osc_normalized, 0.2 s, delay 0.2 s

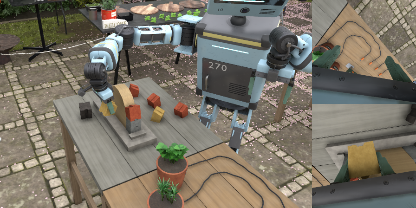R 532 -418 996, -22 11 -97, -46 -89 1, 55. L 459 223 1219, 0 0 -100, 0 100 0, 110. Base. Camera 1465 262 1771, -76 -36 -55, -45 89 3

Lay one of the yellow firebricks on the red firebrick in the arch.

[-0.016, 0.030, 0.061, -0.013, -0.034, 0.226, 0.18, 0.000, 0.000, 0.000, 0.000, 0.000, 0.000, -1.00, 0.000, 0.000, 0.000]
